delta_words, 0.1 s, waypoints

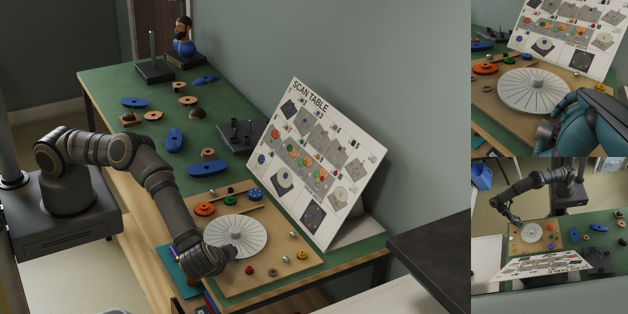R -48 1013 1054, -30 84 45, 83 0 55, 22, tips 14 15 91, 14 63 91, 5 37 63. Base. Camera 1037, 0 56 83, 100 0 0

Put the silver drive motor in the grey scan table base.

R left 2 down 10 away 2 tipaway 0 close 1t499501499i500500500m500500499 B501501500
